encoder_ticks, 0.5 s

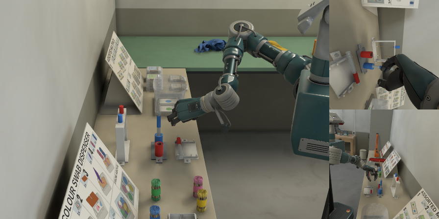R joints 107 32 -118 132 30 -84 56, 507 -61 132, 51 -51 -70, 75 66 6, 27, tips 15 26 125, 23 67 125, 6 68 125, -10 40 66, -22 39 59. Torso joints 621. Base. Camera 134 1177 854, 29 -84 -46, -94 -33 1
3261,2415,711,3547,2386,1091,2691,27,15,26,125,23,67,125,6,68,125,-10,40,66,-22,39,59,621,0,0,2048

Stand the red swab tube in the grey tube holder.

3221,2553,775,3523,2469,1275,2736,27,14,26,125,23,67,125,6,68,125,-10,40,65,-21,39,59,621,0,0,2048
